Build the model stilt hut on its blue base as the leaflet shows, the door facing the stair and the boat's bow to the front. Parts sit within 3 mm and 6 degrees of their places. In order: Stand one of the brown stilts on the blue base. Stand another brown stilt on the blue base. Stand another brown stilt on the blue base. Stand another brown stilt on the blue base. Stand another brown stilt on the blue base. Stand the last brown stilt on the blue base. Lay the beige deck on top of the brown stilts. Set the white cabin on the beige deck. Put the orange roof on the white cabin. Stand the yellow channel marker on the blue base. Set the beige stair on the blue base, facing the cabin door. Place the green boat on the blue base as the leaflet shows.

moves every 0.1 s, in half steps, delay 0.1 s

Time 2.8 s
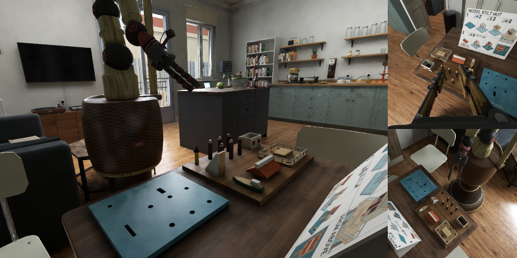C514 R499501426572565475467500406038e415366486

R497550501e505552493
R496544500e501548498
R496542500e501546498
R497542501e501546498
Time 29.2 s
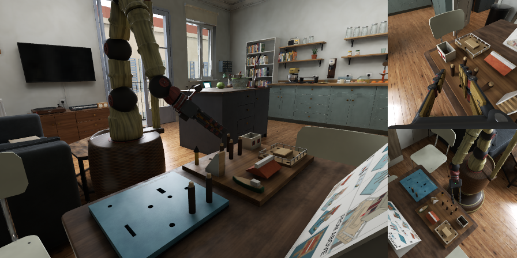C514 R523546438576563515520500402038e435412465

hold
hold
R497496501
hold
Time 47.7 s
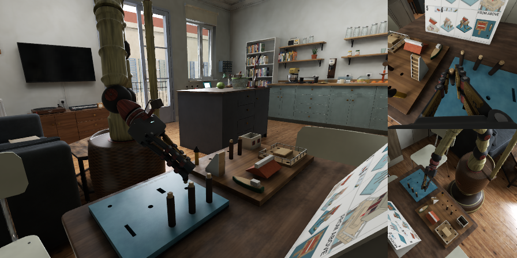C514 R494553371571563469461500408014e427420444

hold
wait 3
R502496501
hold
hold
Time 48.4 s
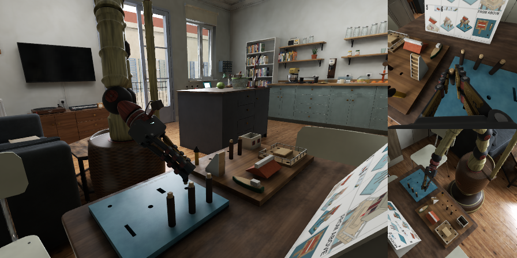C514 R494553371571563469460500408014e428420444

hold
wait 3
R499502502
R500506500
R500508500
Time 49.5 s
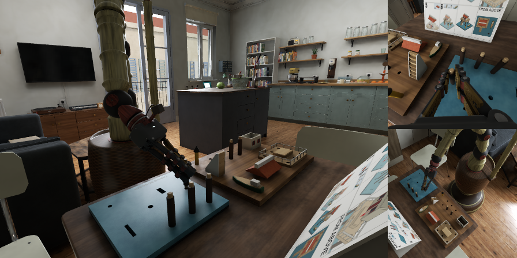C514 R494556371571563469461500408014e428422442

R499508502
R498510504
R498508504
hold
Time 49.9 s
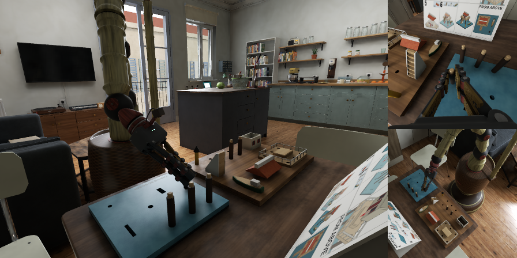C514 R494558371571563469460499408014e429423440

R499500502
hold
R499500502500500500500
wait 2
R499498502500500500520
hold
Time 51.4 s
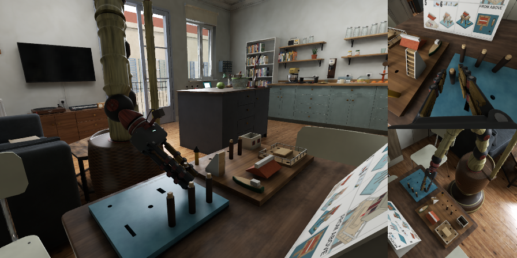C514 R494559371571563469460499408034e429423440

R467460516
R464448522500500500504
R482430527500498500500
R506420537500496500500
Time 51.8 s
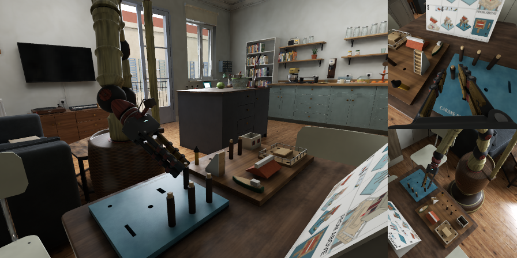C514 R488550374571563468460499408034e425419447

R531424555500494500500
R548442575500492500500
R558466588501490498500e501480557
R562486594501490498500
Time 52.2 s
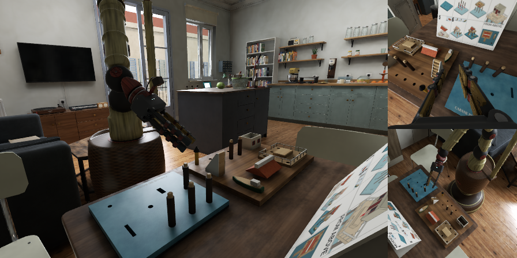C514 R495537387572563471464499407038e422411464

R561496596501490498500
R560498598501490498500
R560496598501490498500
R561500596501492498500
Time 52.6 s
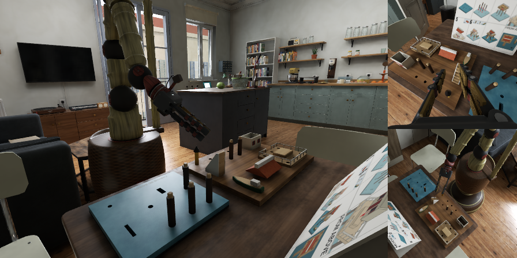C514 R508537406574563476470499405038e422410474

R556514587501492498500
R548528575
R538540547501496498500
R528544521501496498500
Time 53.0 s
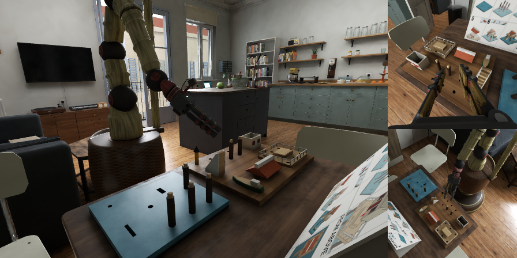C514 R519541423575562479473499404038e423411479

R519540502
R514530497
R507514499
hold
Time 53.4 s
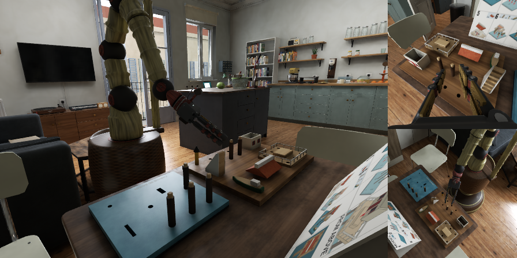C514 R524548424576562480475500403038e430415473

hold
hold
hold
R496498498
hold
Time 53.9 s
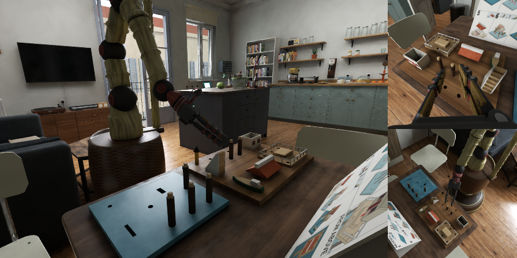C514 R524549424576562480475500403038e431416472

hold
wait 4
R505504498
R514512497
R524522495
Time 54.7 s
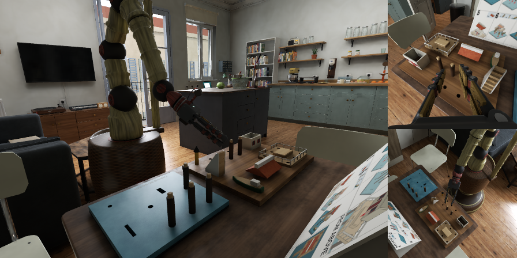C514 R524549424576562480475500403038e431416472

R529526493
R530530491
R529524493
R522518494
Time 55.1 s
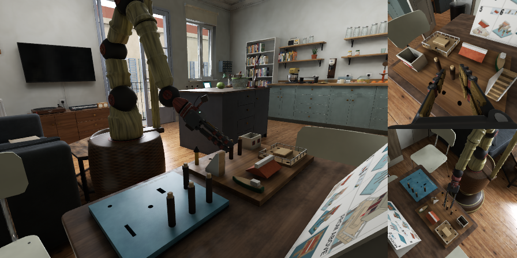C514 R530555422576562480475500403038e439420467

R515512496501502498471e529512484
R505506498e520508489
R502502501500500500500e511504494
Re505504498
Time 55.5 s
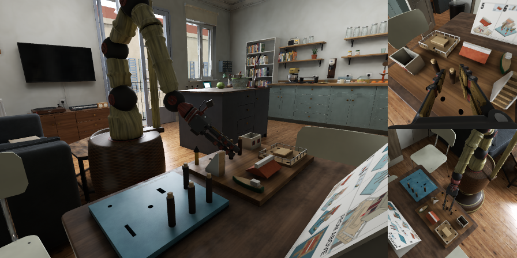C514 R534559421576562480474500403038e444423464

R497496501
hold
hold
hold
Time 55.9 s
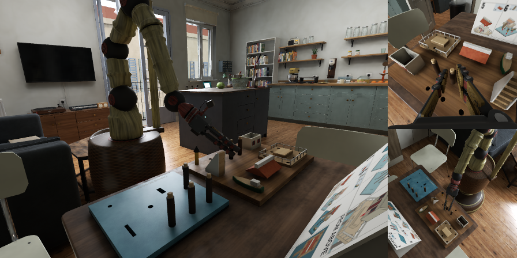C514 R534559421576562480475500403020e444423464

hold
hold
R497496501500500500494
R497490501
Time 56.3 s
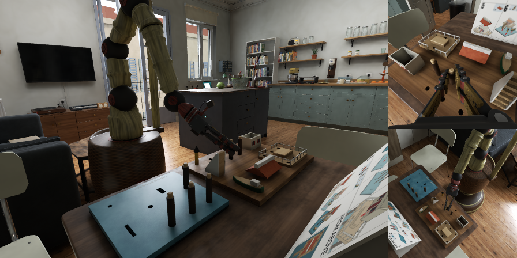C514 R534559421576562480475500403014e444423464

R497478501
R497464501
R498452499
R497436497500502500500
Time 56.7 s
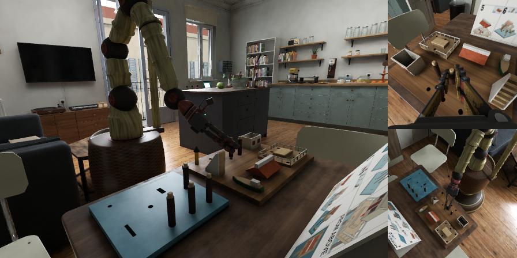C514 R534556421576562480474500403014e442421466

R492418492500504500504
R484408482500504500500
R468410464500506500500
R452426444500506500500
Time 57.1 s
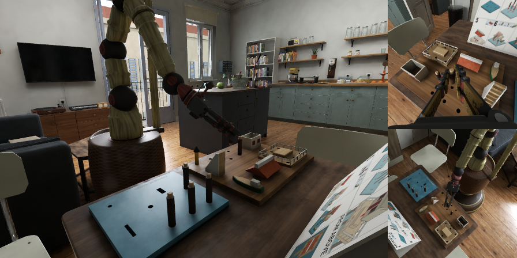C514 R533540420575562478473500404014e431414473

R440450428500508500500
R432474420500508500500
R429490417500510500500
R427496416500510500500
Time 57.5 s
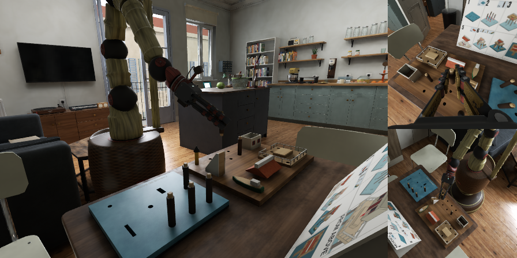C514 R522530406574562475468500405014e424409476

R427496416500510500500
R425498415499510502500
R426498414499510502500
R427498416499510502500
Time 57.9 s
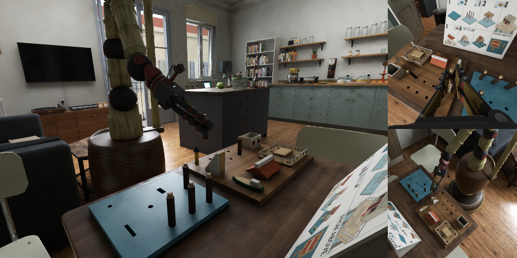C514 R507529389572562471462500407014e423409471

R427498416499510502500
R428506419498510499500
R431524422498508499500
R444550434500508500500
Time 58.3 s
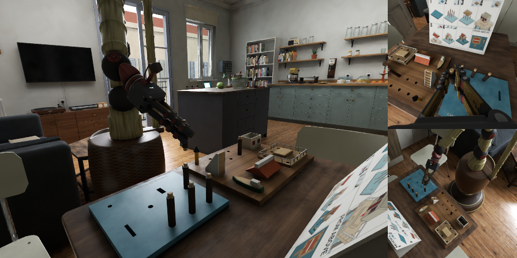C514 R492530372570563466457500410014e421410463

R462574453499508502500
R479582478
R492574494497506501500
R497554501e512528453
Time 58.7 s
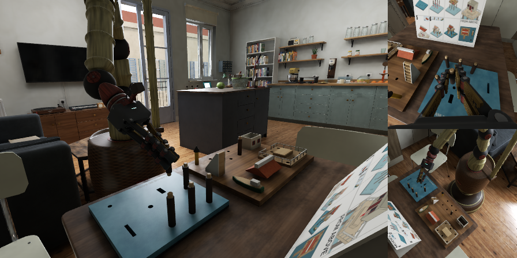C514 R483544361569563464453500412014e422416448

R500540504e510520463
R498522504e507514475
R498510504e504508486
R499498502e502504494
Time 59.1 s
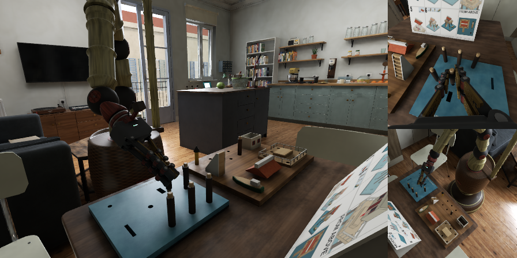C514 R483553361568563462451499413014e424420441

Re502502494
hold
hold
hold
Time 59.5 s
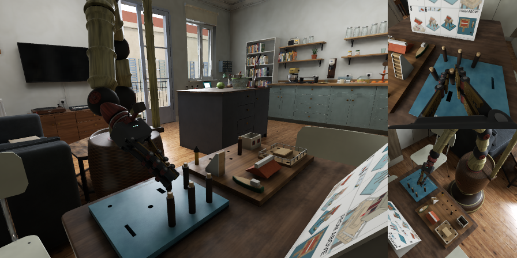C514 R483553361568563462451499413014e424420441

R501496503
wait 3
R499498502
hold
hold
R499496502
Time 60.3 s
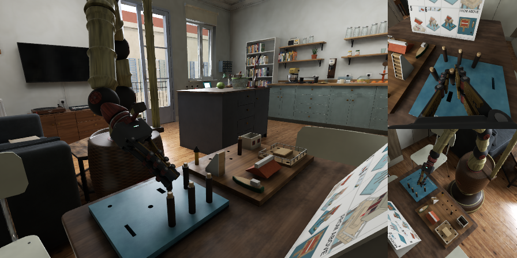C514 R483553362568563462451499413014e424420441

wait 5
R498500499
R499504497
R498508499
R500508500
R499508502
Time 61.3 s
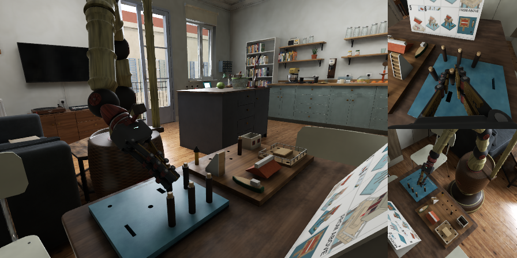C514 R483555361568563462451499413014e425421439

R499508502
R499508502
R499508502
R499508502
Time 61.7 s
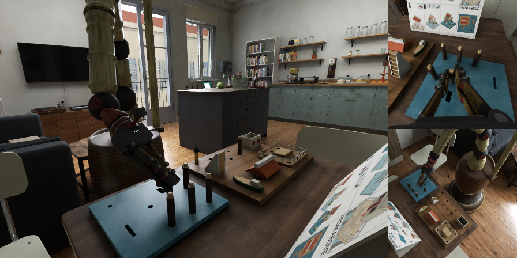C514 R483557361568563462451499413014e425423438

R499506502
R499504502
hold
hold
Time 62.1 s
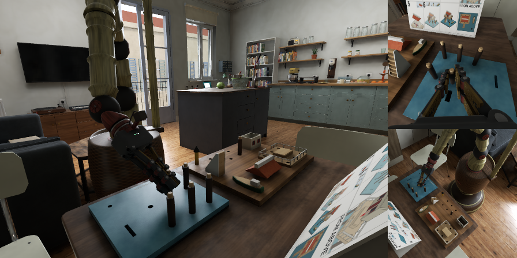C514 R484559361568563462451499413014e425424436

R498498504502500501520
hold
hold
R499496502
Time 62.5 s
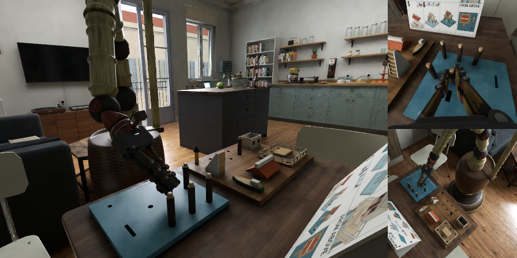C514 R483559361568563462451500413014e425423436

hold
hold
hold
hold
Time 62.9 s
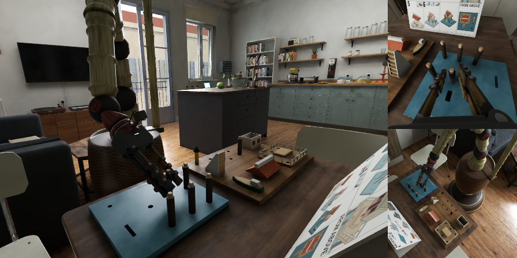C514 R483559361568563462451500413034e425423437

R491488507
R481476514
R470460520
R467448525498500499504
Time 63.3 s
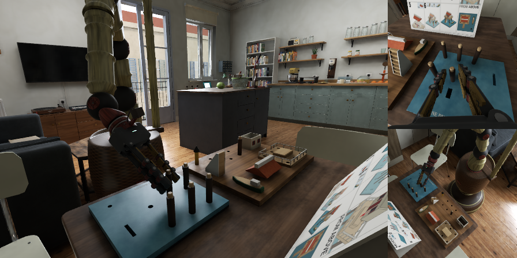C514 R481556363568563462451500413034e424422439

R486434533500496500500
R512422542500494500500
R541428557500490500500
R557444575501488498500
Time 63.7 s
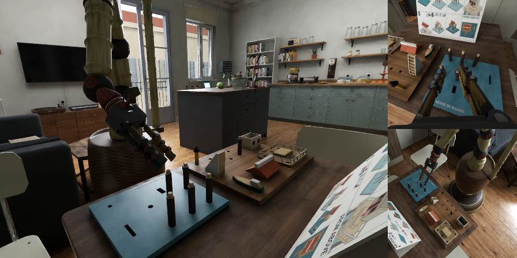C514 R480542370569563463453499412038e420414452

R567466586501486498500
R570484589501486498500
R569494591501484498500
R570496591501484498500
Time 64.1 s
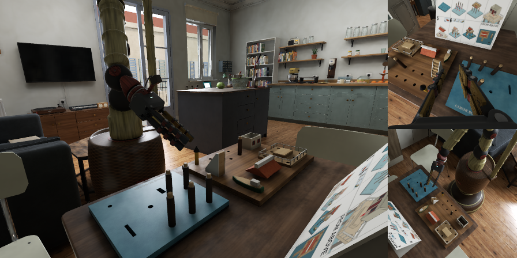C514 R494537387572563469461499408038e421410466

R569498593501484498500
R571498594501484498500
R571498594501484498500
R570498591501486498500
